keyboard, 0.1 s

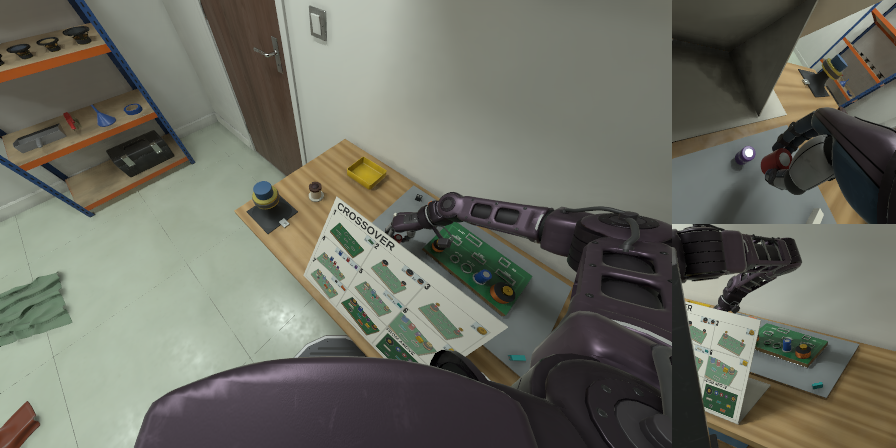R 189 613 336, 0 100 0, -97 0 23, 19, tips 13 22 104, 20 52 105, 6 54 105, -8 33 50, -18 33 44. Base. Camera 694, 0 84 54, 100 0 0

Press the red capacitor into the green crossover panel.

> d20 r2 s8 q2 x15 ring 0 1 -2 little 0 1 -1
